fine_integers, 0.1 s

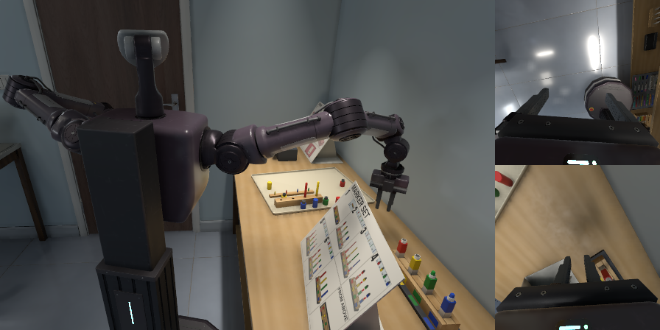R 277 -709 154, -1 0 -100, -30 -95 0, 25. L 405 380 94, 0 0 -100, 0 -100 0, 110. Base. Camera -693 -389 706, 90 15 -41, 17 -98 2
27705,-70913,15429,31016,-4809,-136,2476,40482,37984,9361,-31409,5,32,11000,0,0,0

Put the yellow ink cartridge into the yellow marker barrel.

32555,-68251,15512,31037,-4800,-61,2476,40475,38006,9351,-31419,3,39,11000,-2,2,-1
